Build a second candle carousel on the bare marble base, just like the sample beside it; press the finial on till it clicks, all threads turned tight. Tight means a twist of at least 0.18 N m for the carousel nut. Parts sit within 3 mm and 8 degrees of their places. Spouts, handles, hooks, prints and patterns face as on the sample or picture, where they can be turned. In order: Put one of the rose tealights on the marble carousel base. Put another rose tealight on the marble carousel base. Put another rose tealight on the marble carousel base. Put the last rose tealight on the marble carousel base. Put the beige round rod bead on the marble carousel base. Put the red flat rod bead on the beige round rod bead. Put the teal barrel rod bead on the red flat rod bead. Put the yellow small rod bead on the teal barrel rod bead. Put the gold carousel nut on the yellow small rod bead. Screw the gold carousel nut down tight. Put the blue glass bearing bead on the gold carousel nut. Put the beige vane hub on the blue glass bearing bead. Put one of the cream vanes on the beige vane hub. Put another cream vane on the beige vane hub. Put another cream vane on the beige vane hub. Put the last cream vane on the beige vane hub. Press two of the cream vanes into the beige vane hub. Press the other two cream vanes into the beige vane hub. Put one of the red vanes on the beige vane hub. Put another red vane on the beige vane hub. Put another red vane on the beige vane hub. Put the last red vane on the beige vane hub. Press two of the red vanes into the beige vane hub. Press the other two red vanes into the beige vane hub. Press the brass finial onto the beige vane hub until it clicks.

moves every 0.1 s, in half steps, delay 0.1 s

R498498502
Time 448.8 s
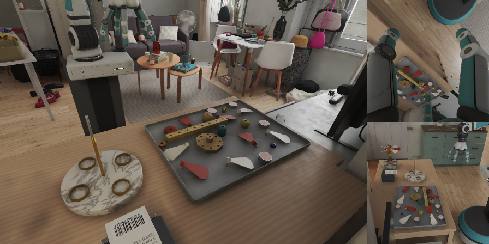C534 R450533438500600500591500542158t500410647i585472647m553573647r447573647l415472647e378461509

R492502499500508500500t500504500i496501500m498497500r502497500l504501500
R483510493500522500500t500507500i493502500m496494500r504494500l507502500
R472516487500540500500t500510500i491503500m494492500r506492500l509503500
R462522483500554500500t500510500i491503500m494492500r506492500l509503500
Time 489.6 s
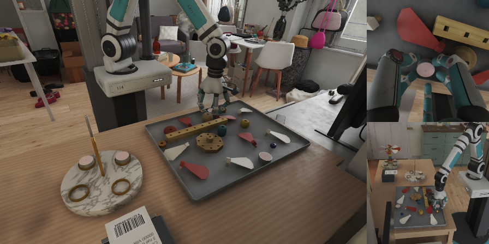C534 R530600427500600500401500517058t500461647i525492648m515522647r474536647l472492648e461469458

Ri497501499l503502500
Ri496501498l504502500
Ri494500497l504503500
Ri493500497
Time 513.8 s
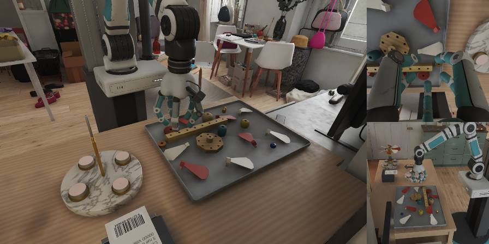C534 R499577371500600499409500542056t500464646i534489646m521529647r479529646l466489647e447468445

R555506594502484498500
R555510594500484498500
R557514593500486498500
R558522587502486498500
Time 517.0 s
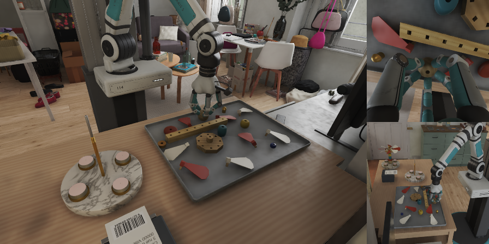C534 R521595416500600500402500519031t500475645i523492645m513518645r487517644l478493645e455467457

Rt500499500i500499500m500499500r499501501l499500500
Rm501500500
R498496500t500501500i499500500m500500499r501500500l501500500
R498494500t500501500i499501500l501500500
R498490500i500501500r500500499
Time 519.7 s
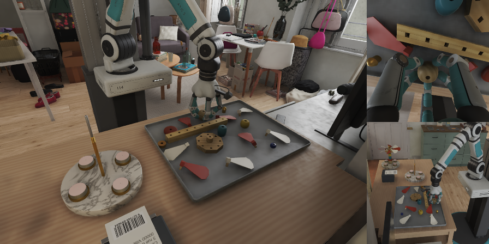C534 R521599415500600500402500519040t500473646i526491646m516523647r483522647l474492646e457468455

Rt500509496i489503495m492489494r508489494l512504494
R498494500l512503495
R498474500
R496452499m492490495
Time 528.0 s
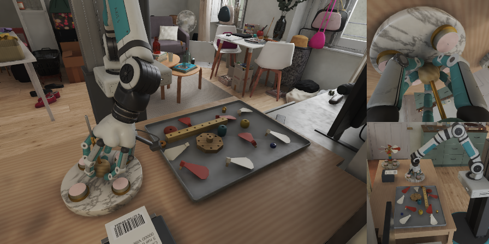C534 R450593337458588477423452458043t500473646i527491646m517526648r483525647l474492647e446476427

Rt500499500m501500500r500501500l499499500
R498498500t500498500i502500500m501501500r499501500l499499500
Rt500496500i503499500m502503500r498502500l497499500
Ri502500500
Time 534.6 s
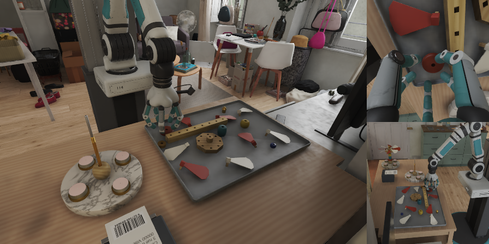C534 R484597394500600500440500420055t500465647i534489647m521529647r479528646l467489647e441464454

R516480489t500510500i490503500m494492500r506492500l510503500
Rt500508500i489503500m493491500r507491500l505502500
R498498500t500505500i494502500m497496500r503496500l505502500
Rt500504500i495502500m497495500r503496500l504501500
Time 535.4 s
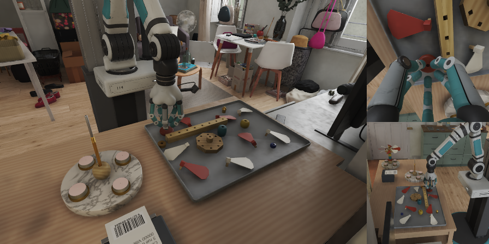C534 R487595391500600500440500420027t500479646i520494646m513517646r488517646l480493646e442464453

R496520501t500501500i499500500m499499500r501499500l501500500
R496514501t500499500i501499501r500500501
R493504503
R487502506t500498501
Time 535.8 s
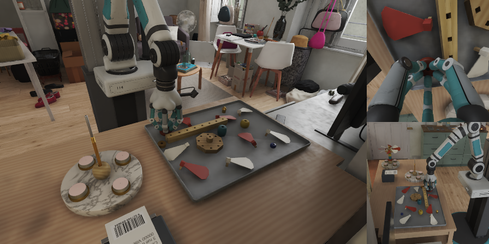C534 R486598391500600500440500420022t500482646i517495646m511515646r489516646l482494646e444465451

R483502507t500498501i502499501r499501501l498500501
R485504508i502499501m500501501
R487504506i502499501m500501501
R489504504t500498501
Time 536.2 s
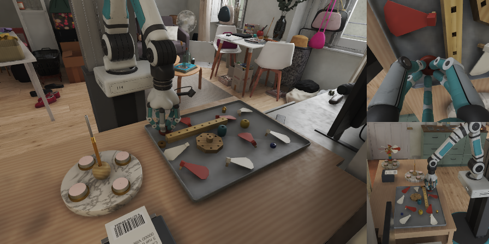C534 R484598392500600500440500420024t500480646i518494646m512516646r488516647l481494646e442464453

Ri502499501
Rm501502501l501500500
Ri503500501
Rt500497502m502503502r499501500l499499500
R498500502t500493502i508498502m504507502r497504500l496498500
R498498502t500488501i512496501m507511501r495506500l492497500
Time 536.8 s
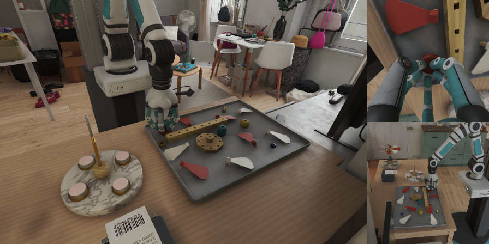C534 R483598393500600500440500420024t500480646i519494646m512516646r488517647l480494647e442464453

R498496500t500486500i515495500m509514500r494508500l490497500
R500492498t500490499i518494500m511516500r493509500l489497500
Rt500495499i509497499m506508499r495507500
Ri501500500m501501500
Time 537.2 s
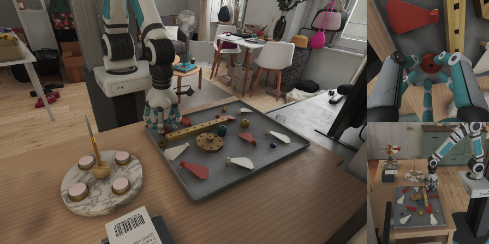C534 R483597393500600500440500420051t500466647i534489647m520529647r482524646l471491646e442464453

R498498502i496501500m498497500
hold
Ri499500500m500499500r501500500l501500500
R504488499500498500500t500504500i497501500m499497500r503497500l504501500
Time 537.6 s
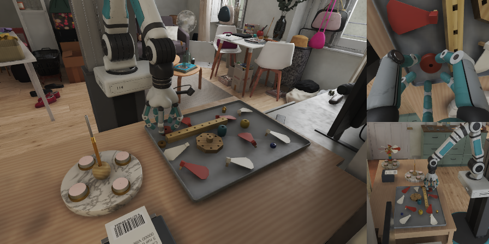C534 R483597393500600500440500420056t500464646i534489647m521530647r479529647l467489647e442464454

R513476494500492500500t500507500i494502500m497495500r505494500l507502500
R511478494t500510500i491503500m495492500r506492500l510503500
Rt500510500i490503500m493491500r506491500l510503500
Rt500504500i495502500m495494500r503495500l505502500
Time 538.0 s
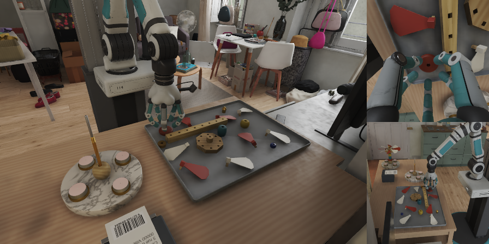C534 R486594392500600500443500418044t500471646i529491647m519525647r483524647l473491647e441464454

Rt500504500i495502500m497496500r503496500l504501500
Rt500501500i497501499m498498499r502498499l503501499
Rt500500501i499500500m499499500r500499500l501500500
R498506502t500502500i497501500m498497500r501499500l502501500
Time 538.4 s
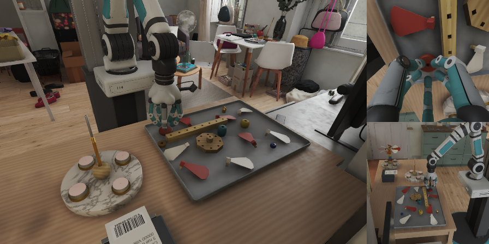C534 R486594392500600500443500418029t500477646i522493646m513519647r488518646l480493646e441464454

R498516502t500503499i496501499m498497499r502497499l503501499
R500522500t500501500i499500500m500499500r500499500l501500500
R500522500t500501500i499500500m499499500r501499500l501500500
R494514501t500504499i495502498m497495498r503496498l505502498
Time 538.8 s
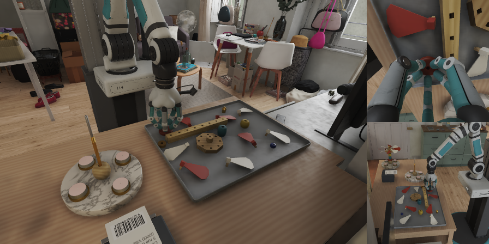C534 R486598392500600500443500418025t500479647i520493646m512517646r488516646l481494646e443465452

R488504502t500501500i500500501m500500501r500501500l499500500
R485504504i501500501m501501501
R483502503r498502501l497499501
R487504504m501503501
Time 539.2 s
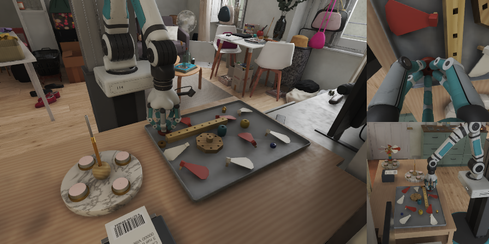C534 R484598392500600500443500418022t500480646i518494646m511514646r489516646l482494646e443465452

Rm501503501r499501501
Ri502499501m501503501
R496504501m501503501
Rt500499500i504499501m501504501r498502501l499500500
R496502501t500496500i508497501m503508501r496506501l496499500
R498498502t500492500i512496501m506511501r493510501l493498500
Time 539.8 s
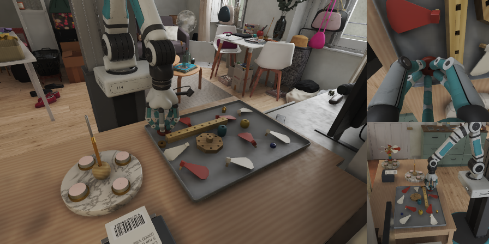C534 R483598393500600500443500418026t500478647i520494646m513517646r488516646l480494646e442464453

R498494500t500490500i516495501m508515501r490514501l490497500
R498492500t500489500i518494500m510516500r493510500l489496500
R498492500i508497500m505506500r496505500
Ri501500500m501500500
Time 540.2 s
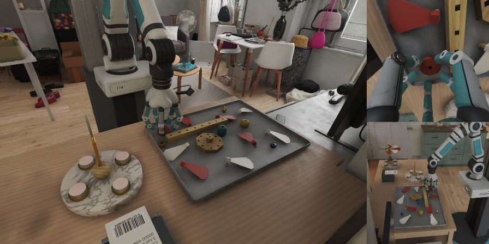C534 R483597393500600500443500418055t500467647i536488646m521532647r480528647l470490646e442464453

Ri497501500m499496500
Ri497501500
Rt500501500i499500500m500499500r501499500
Rt500504500i497501500m498497500r503496500l503501500
R498500500t500508500i494502500m496495500r505494500l507502500
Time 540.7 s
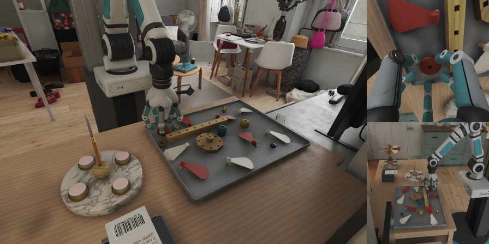C534 R483597392500600500443500418055t500465647i534489646m521529647r479528647l467489646e442464453

Rt500510500i491503500m494492500r506492500l509503500
Rt500511500i490503500m494491500r506491500l511504500
Rt500505500i490503500m494492500r503495500l504502500
Rt500504500i495502500m497496500r503495500l504502500
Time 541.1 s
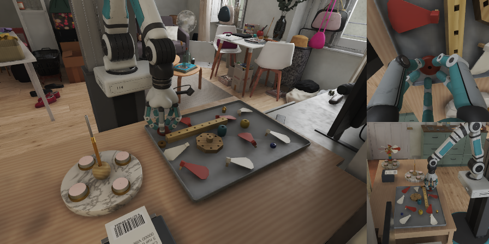C534 R483597392500600500443500418033t500477647i525492647m515521647r486520647l477492647e442464453

Rt500501499i499500499m499499499r501499499l501500499
Rt500505498i496501497m497496497r504495497l506502497
R500498500t500501500i498501500m499498500r501499500l502500500
Ri499501500m499499500r501499500l501500500
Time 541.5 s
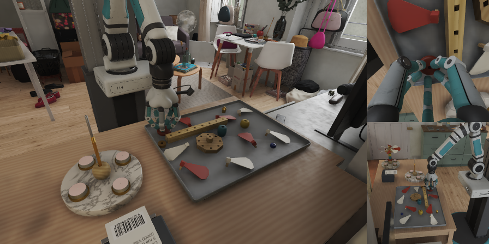C534 R483597392500600500443500418022t500481646i520494645m512516645r489515645l481494645e442464453

Rt500503499i495502498m497496498r503496498l504501499
R498500500t500499501i500500501m500501501r499501501l500500501
Rm501501501r499501501
Rt500498501i502499502
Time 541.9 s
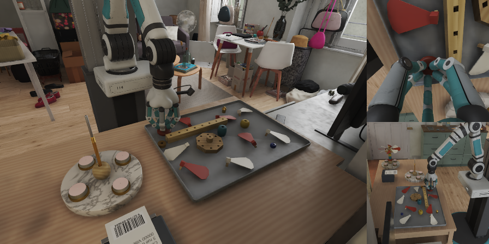C534 R484597392500600500443500418021t500481646i518494646m511515646r489515646l482494646e442464453

R500500500
hold
hold
R498500498
hold
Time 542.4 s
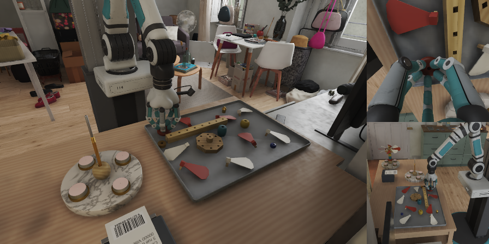C534 R484598392500600500443500418024t500480647i520494647m512516646r489516646l481494646e442464453

hold
hold
hold
R500502500
R500506498
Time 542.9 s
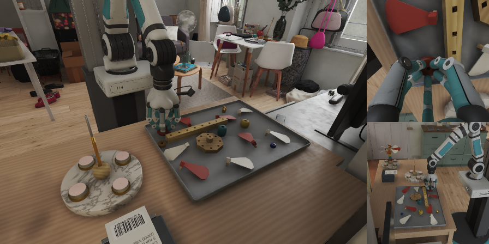C534 R484598392500600500443500418024t500480647i520494647m512516646r489516646l481494646e442465452

R498506500
R493504505r500501500
R491504507
R491504507
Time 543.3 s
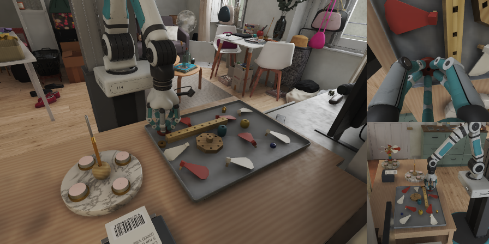C534 R484598392500600500443500418024t500480647i518494646m512516646r489516646l481494646e442464452

R493504507r499501501
hold
R495504503
Rm500501501
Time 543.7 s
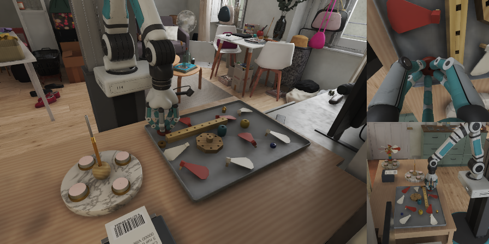C534 R483598393500600500443500418023t500480647i518494646m512516646r489515646l481494646e442464453

Rt500499500i502499501r498502501
R496502501t500496500i506498501m502505501r495506501l496499500
R498498502t500492500i511496501m505509501r492510501l493498500
R498494500t500490500i515495501m508513501r490513501l490497500
R498492498t500489500i517495500m509514500r493509500l489496500
R498494500t500492500i508497500m505507500r497505500
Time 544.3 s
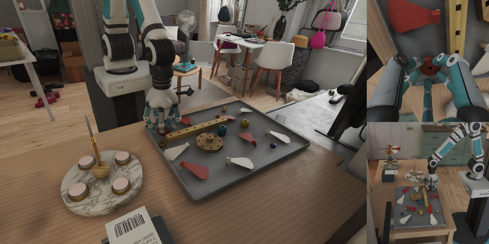C534 R483598393500600500443500418046t500471647i530490647m518525647r481526647l473491646e442464453

Ri502499500m502502500
Rl497499500
Ri498501500
hold
R498504500
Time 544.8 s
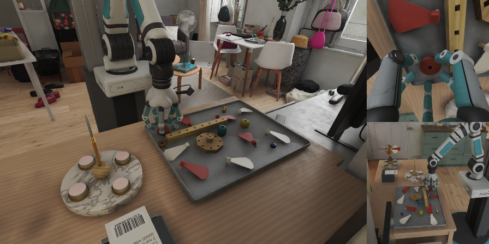C534 R483597393500600500443500418055t500465647i534489647m521529647r479529647l466489646e442464453

R500510498
R500514498
R500516498
R498514502
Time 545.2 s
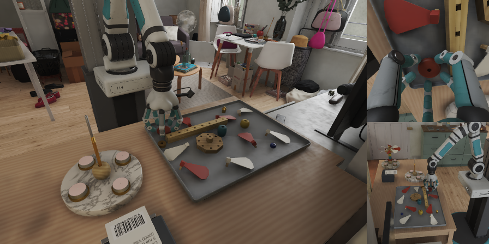C534 R484600392500600500443500418055t500465647i534489647m521529647r479529647l466489646e443465451

R495508503
R495506503i501500500
hold
R497504504
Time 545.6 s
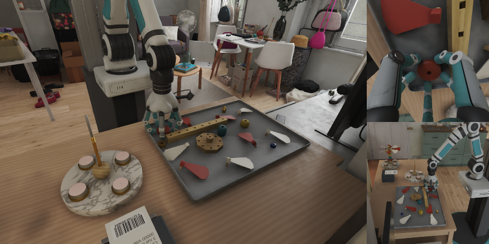C534 R483602392500600500443500418055t500465647i533489647m521529647r480529647l466489646e444465451

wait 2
Rt500502500i498501500m498498500r501498500l502501500
Rt500505500i495501500m497496500r503496500l504502500
hold
Rt500505500i495501500m497496500r503496500l504501500
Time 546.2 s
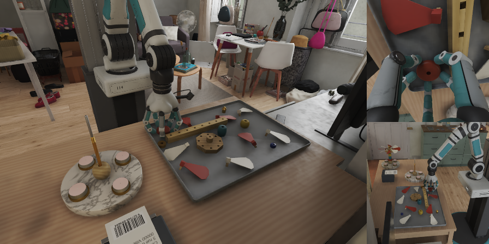C534 R483602393500600499443500418050t500468647i531490647m520527647r481527647l469490646e444465451

Rt500501500i500501500m499499500r500499500l504501500
Rt500503499i496502498m497496498r503495498l504501499
Rt500506497i491503496m494492496r506492496l508502497
Rt500509496i487504494m492488494r508488494l511504495
Ri488504495m492489495
hold
R498494500r507490496
R498474500
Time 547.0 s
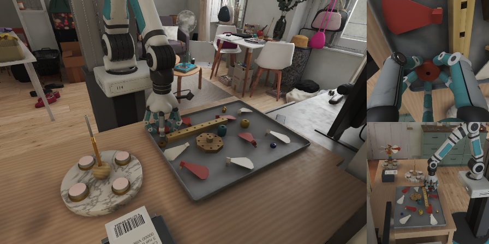C534 R483602393500600500443500418046t500470646i529490646m519526646r482526646l471491646e444465451

R496450499
R494432497500504500500
R488426488500508500500
R477422468500512500500
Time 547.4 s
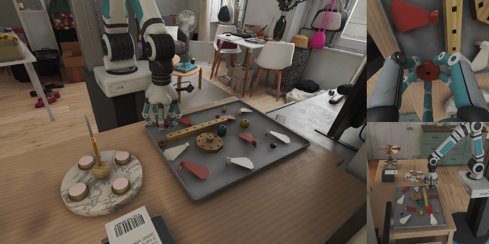C534 R483592392500600500442500419046t500470646i529490646m519525646r482526646l471491646e440463456

R468420450500514500500
R460424438502514500500
R456428434500516500500
R456432434500516500500
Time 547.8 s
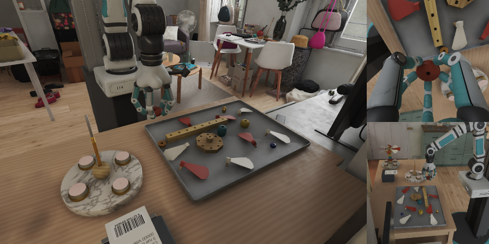C534 R477575382500600500434500425046t500470646i529490646m519525646r482526646l471491646e435462460

R457432432500514500500
R457432432500514502500
R459432432500516502500
R459434430500516500500
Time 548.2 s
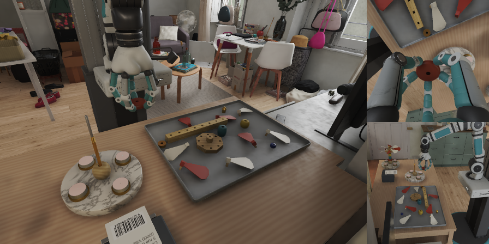C534 R467560367500600500426501433046t500470646i529490646m519525646r482526646l471491646e434463457

R455436428500516500500
R454444423500516502500
R454456423498514502500
R455478428498512500500
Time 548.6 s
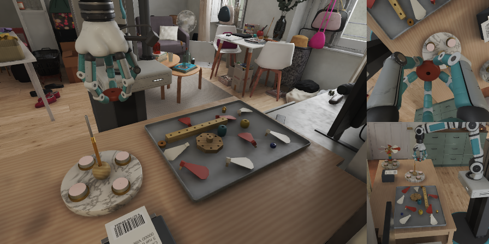C534 R457545349500600501417500444046t500470646i529490646m519525646r482526646l471491646e434466445

R460500438500512500500
R471520457500510500500
R482528477498506500500
R491516492
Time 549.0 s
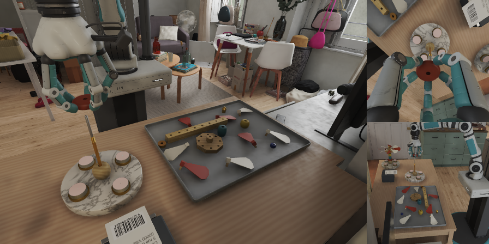C534 R449547336501600501413501451046t500470646i529490646m519525646r482526646l471491646e434469435

hold
R500498502500500502500
hold
hold
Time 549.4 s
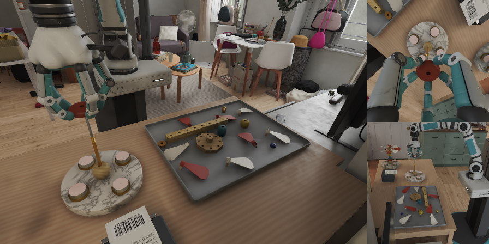C534 R449548336500600500413500451046t500470646i529490646m519525646r482526646l471491646e434470435

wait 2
R500498502
hold
R499498504
hold
R500498502
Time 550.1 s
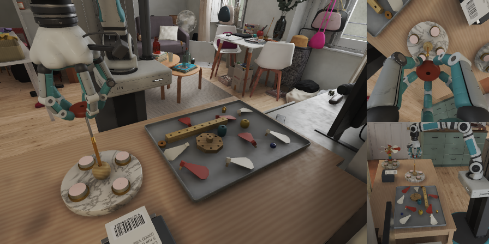C534 R449548336500600500413500451046t500470646i529490646m519525646r482526646l471491646e434470435

hold
R500504502
R500514502i489504496m492491496r508490495l511504495
R500518502
R498516502
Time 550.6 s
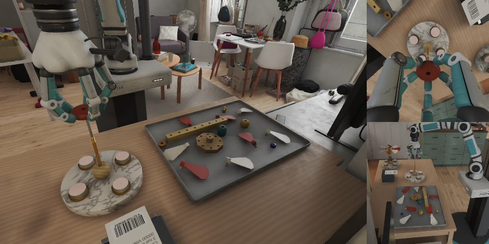C534 R449551336500600500413500451047t500470646i529490646m519526646r482526646l471491646e434470435

R498530502
R498550502
R500554502
R500546502
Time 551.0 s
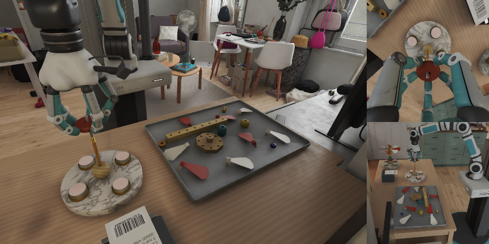C534 R449559336500600500413500451047t500470646i529490646m519526646r482526646l471491646e434470434

R500538502
R497538504
R498542502
R500548502
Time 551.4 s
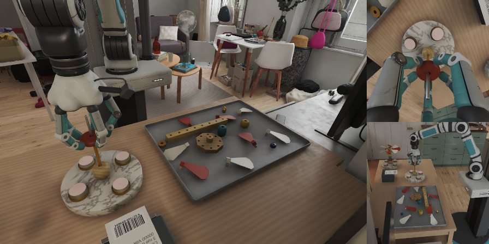C534 R449568336500600500413500451047t500470646i529490646m519526646r482526646l471491646e435472431

R500534502
R500512502
R498500502
hold
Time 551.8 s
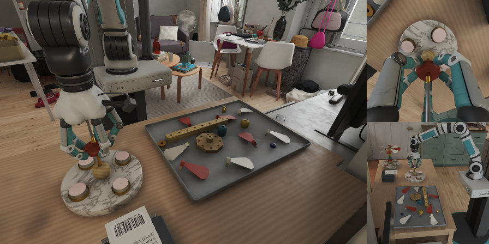C534 R449574336500600500413500451047t500470646i529490646m519526646r482526646l471491646e435473429

Rt500507498i490503497m493491496r507490496l510504496
R500498502495500505500t500506498i492502498m495492497r506492497l508503497
R502498502489500514500t500505498i493502498m495494497r505493497l506503497
R504498503486500524500t500504499i494502498m495495498r504494498
R503500505485500530500i495503498m496496498r504495498l505502498
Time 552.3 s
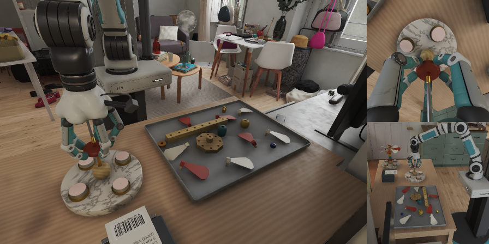C534 R449575336495600497413494452047t500469646i530490647m519525646r482526646l471491646e436472431

R503502505483500532500t500504499i495502498r504495498
R504504503483500532500t500503499l504502499
R502504502483500532500m500499500r500499500l504501499
R500506502483500528500m500499500r499501501
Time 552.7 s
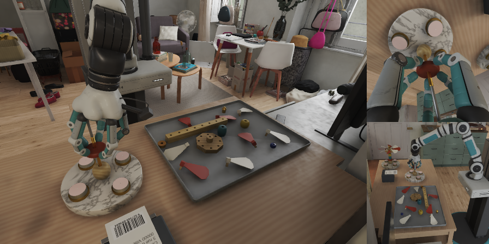C534 R450575337472595485417468454041t500470646i529491646m516523645r485522645l471492646e440471434

R498516502489500518500i497500499r499500500l504500499
R496528499
R496536499500500502500
R496536499
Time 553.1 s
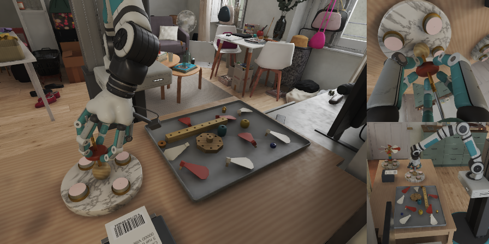C534 R450578337459588477423453457040t500470646i529490646m516522645r484522645l471491646e444472433

R496530499
R494524501i498501500
R494520501
R496514499l504500499
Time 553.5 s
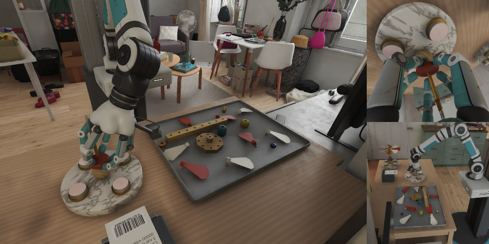C534 R450585337459588477423453457040t500470646i529490646m516522645r484522645l471491646e445474431

hold
hold
R498498500
hold
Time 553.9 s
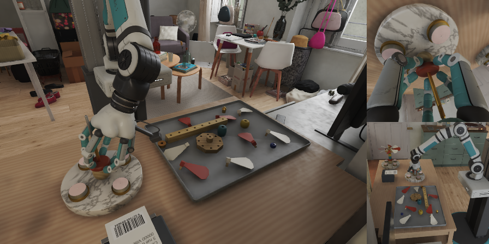C534 R450586337459588477423453457040t500471646i529491647m516522645r484522645l471491646e445474430

Ri497501499
hold
hold
R498498502i497500499
hold
